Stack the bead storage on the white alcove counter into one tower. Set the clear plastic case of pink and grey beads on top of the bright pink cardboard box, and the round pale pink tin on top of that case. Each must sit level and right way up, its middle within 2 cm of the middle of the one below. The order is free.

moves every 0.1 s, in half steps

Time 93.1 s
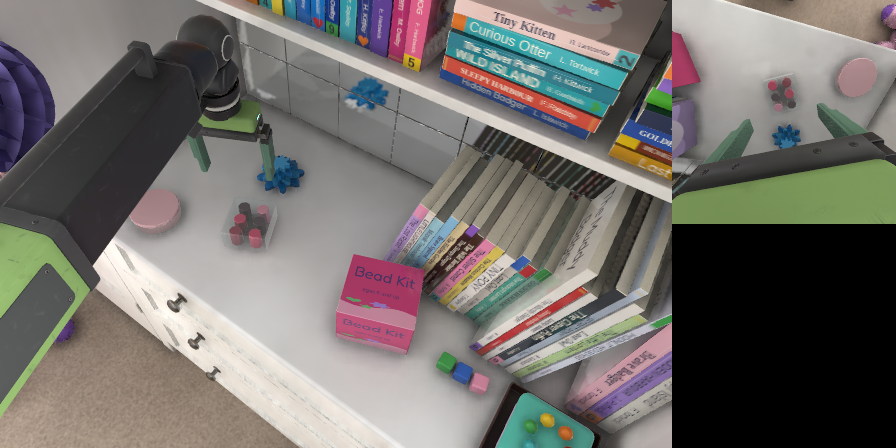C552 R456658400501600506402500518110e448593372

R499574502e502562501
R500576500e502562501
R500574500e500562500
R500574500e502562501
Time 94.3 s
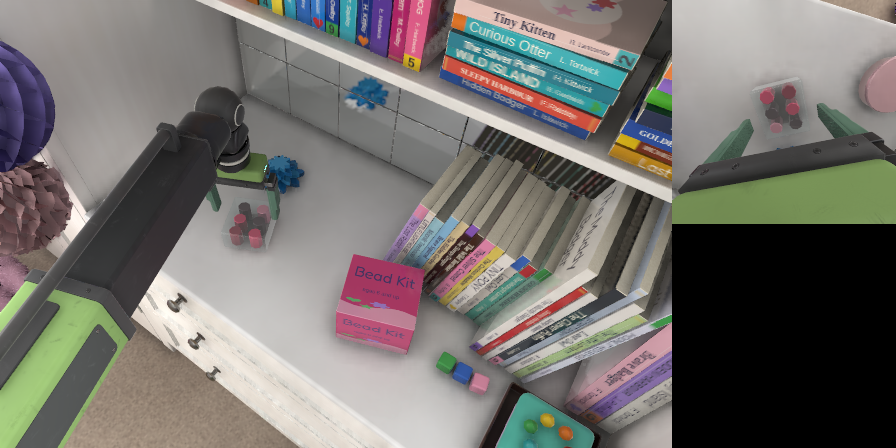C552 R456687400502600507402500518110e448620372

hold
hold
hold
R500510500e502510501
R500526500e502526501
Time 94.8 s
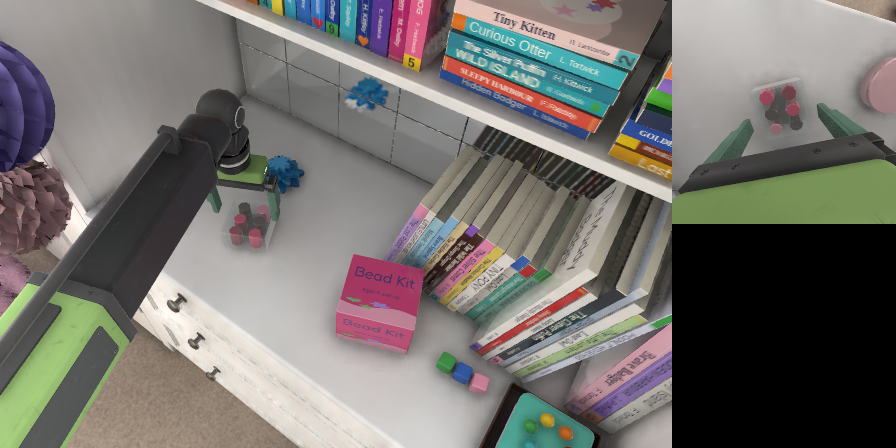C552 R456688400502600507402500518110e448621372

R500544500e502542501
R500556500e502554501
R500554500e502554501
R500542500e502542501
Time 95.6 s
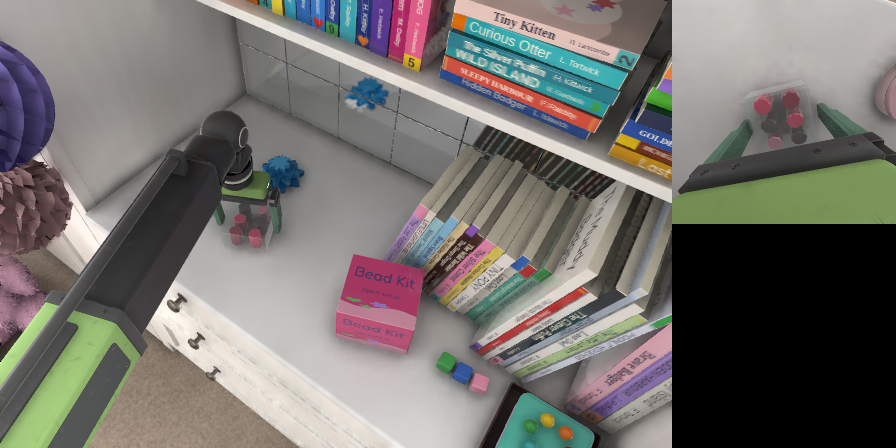C552 R456698400502600507402500518110e448631372

R500500500500500500466
hold
hold
hold
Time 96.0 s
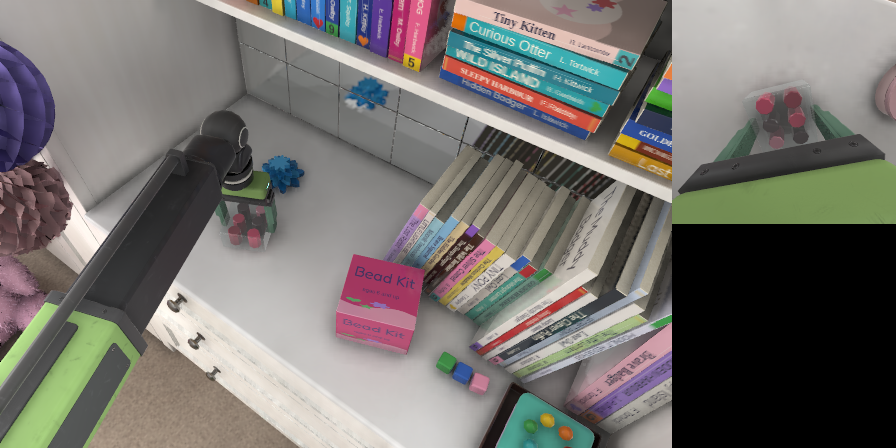C552 R456698400502600507402500518089e448631372

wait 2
R500498500
R500488500e502488501
R500472500e502472501
R500452500e500456500
R500434500e501444498
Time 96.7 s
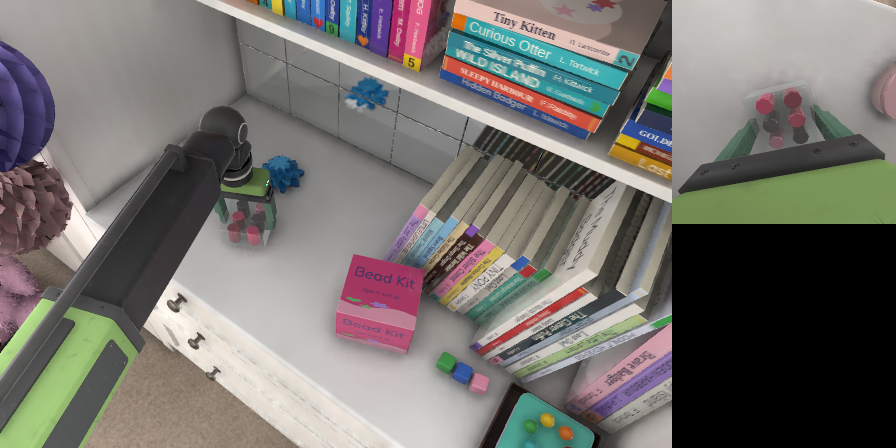C552 R456696400502600507402500518089e448628372

R500424500e502440496
R500422500e501438498
R500422500e501438498
R500424500e500438500
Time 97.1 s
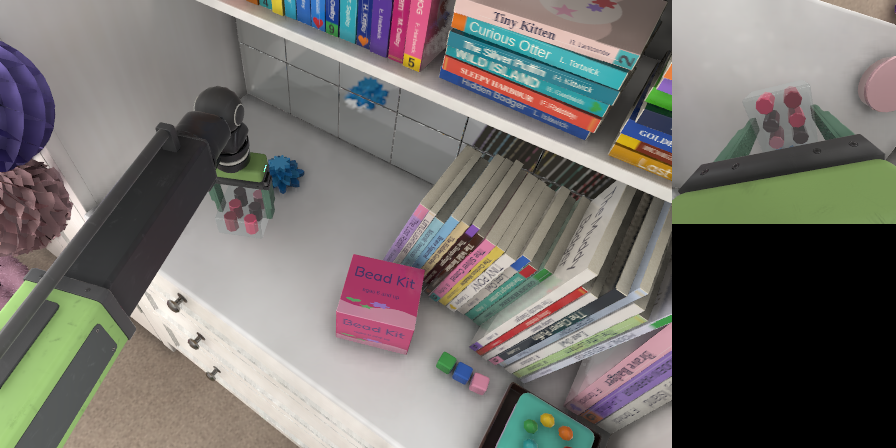C552 R456685400502600507402500518089e447618372

R500424500e502438501
R500424500e502438501
R500428500e502438501
R500436500e501438503
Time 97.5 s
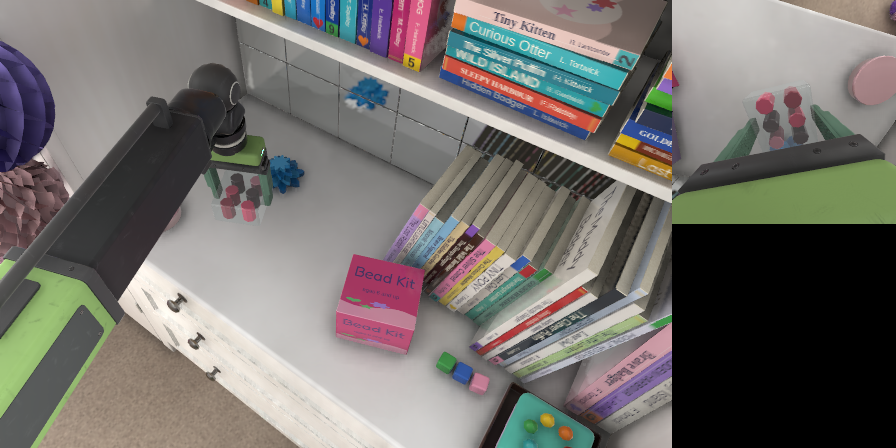C552 R456675400502600507402500518089e448608372

R500454500e501454503
hold
R500490500
hold
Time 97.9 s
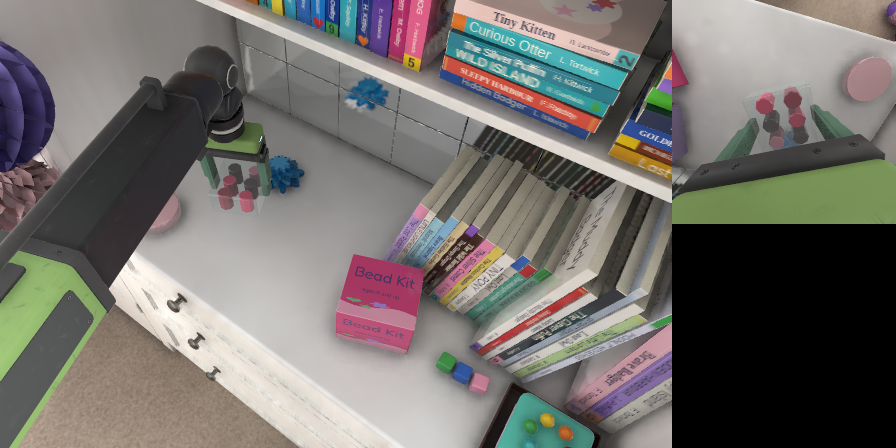C552 R456669400502600507402500518089e448603372

hold
hold
R520500485
R543500467500502500500
R575500442
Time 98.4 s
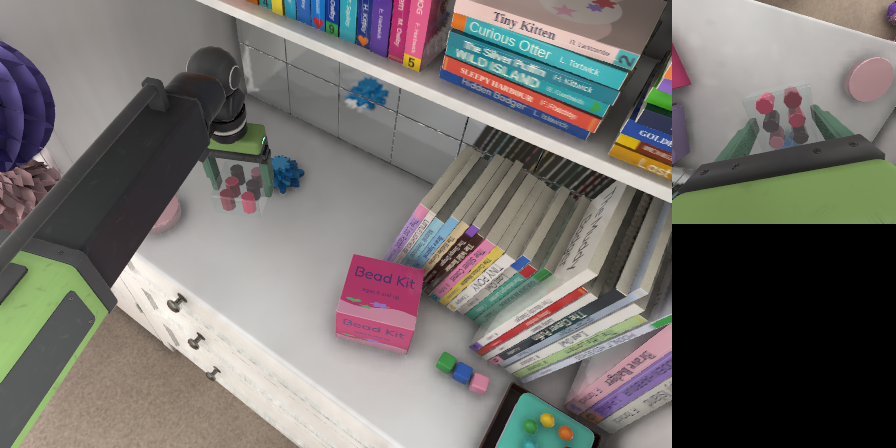C552 R458669399502600507402500518089e449602370

R598500424500504500500
R610500412500504500500
R617500406500506500500
R620500405498506499500
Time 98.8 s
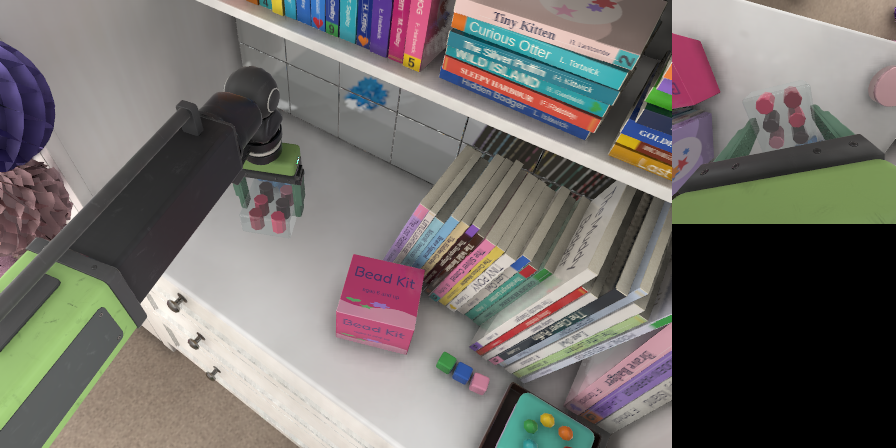C552 R472669388501600507402500519089e463602359

R620500405498506499500
R620500405
R620500405498506499500
R620500405
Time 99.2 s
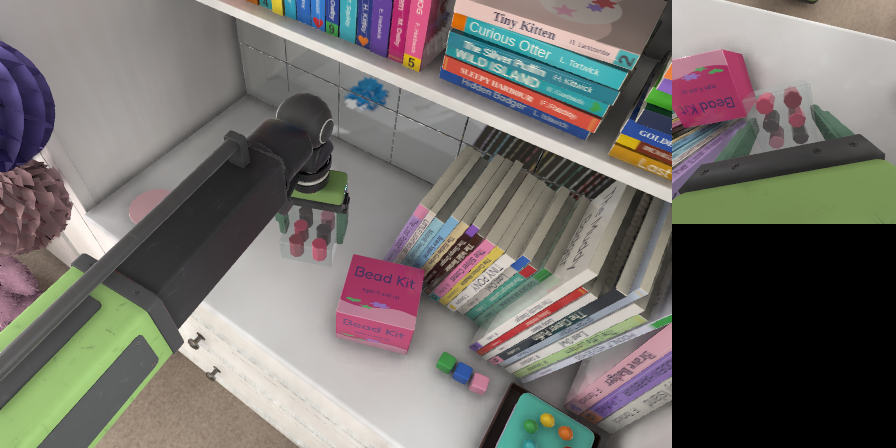C552 R493669372501600507403500522089e479602346

R620500405500506500500
R616500410
R607500414501504498500
R589500429499504497500
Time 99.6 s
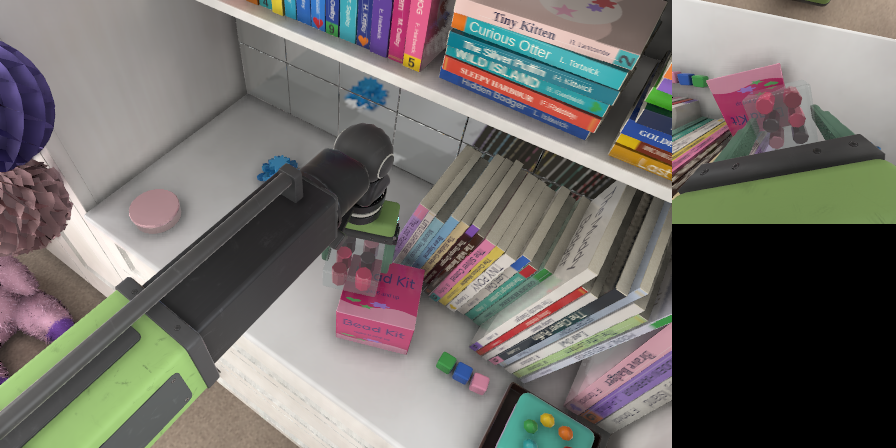C552 R509669359501600507403499525089e494602333

R569500445
R543500467
R523500482
hold
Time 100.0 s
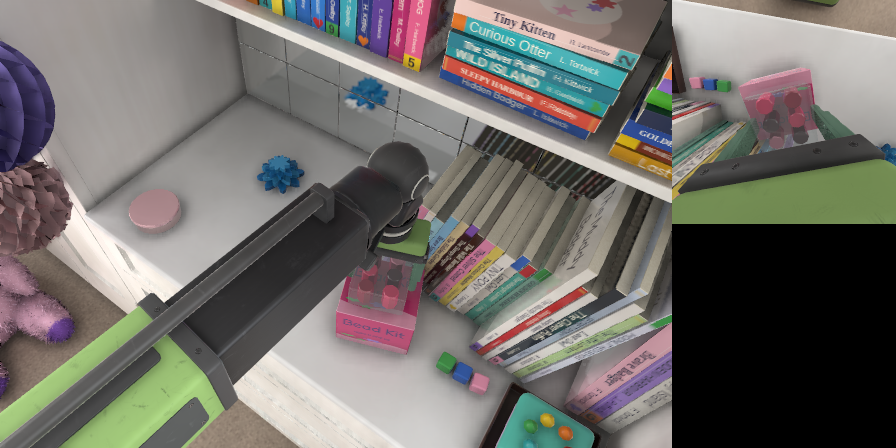C552 R520669350502600507403500526089e501602328

hold
hold
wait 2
R500508500e501510498
R500520500e501520498
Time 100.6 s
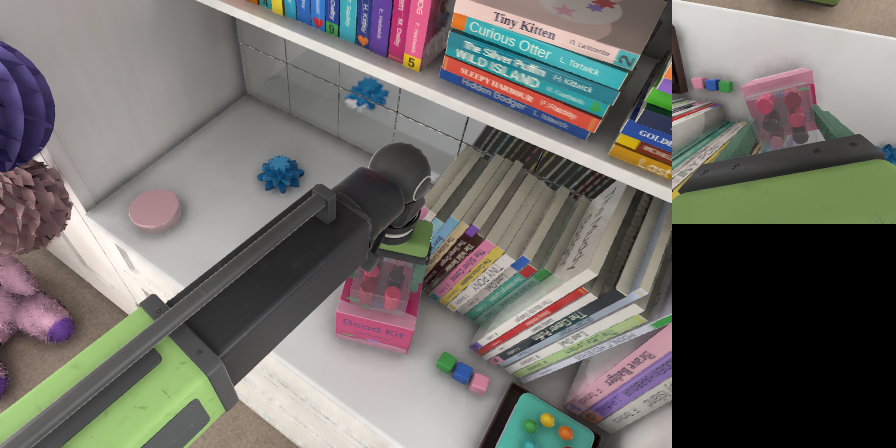C552 R520669350502600506404500526089e501603327

R500528500e501528498
R500524500e501524498
hold
hold
